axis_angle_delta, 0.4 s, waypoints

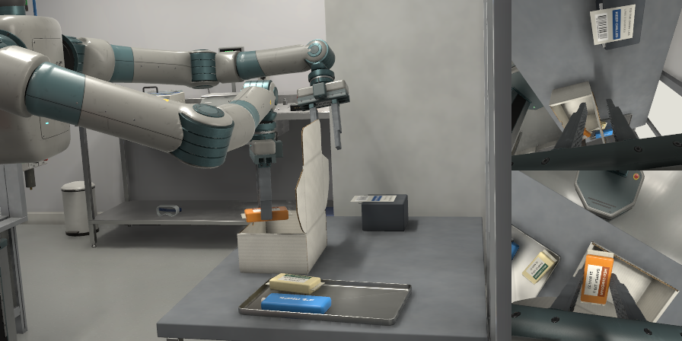R 563 79 982, -1 -1 -100, -16 99 -1, 51. L 714 344 1086, 4 -49 -87, 97 -20 16, 40. Base. Camera 687 -1629 1366, -8 98 -17, 100 7 -6

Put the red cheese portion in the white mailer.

right position: 4.4 10.6 -1.1; rotation: 0.00 -0.02 -1.00 20.5; gripper: 4.6
left position: 0.0 -0.1 0.1
base: 0.0 0.0 0.0
